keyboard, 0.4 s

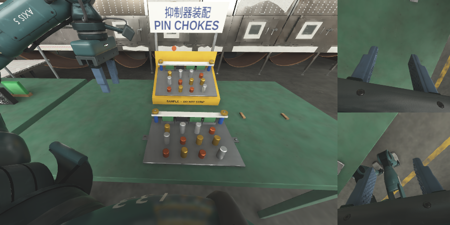R 424 164 74, 0 100 -1, 77 0 -64, 60. L -182 159 328, -1 100 0, -11 0 -99, 50. Base. Head 23 40. Camera 1217, 0 64 77, 100 0 0

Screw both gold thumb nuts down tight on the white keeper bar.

esc
